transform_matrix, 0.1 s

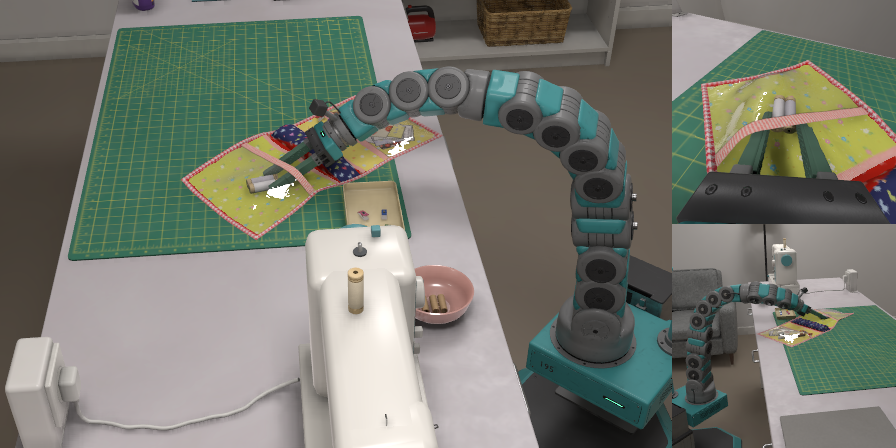R 490 -501 920, 73 -47 -50, -53 -85 2, 35. Camera 1549 587 1975, -59 -52 -61, -65 76 -2
matrix: 0.436 -0.530 0.728 0.490 -0.251 -0.848 -0.467 -0.501 0.864 0.020 -0.502 0.920; gripper: 0.035

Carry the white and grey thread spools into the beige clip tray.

matrix: 0.380 -0.527 0.760 0.489 -0.334 -0.844 -0.419 -0.503 0.862 -0.095 -0.498 0.921; gripper: 0.030
